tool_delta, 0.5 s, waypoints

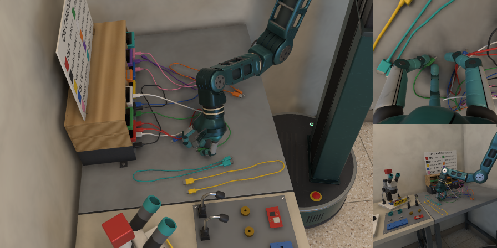R -22 1037 736, -31 95 5, -44 -19 88, 26, tips 0 -22 154, 28 16 153, -9 5 152. Base. Camera 1058, -5 78 62, 100 6 0

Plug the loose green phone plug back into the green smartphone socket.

R501499501500500500503t500496498i500500500m500500500 B500500500
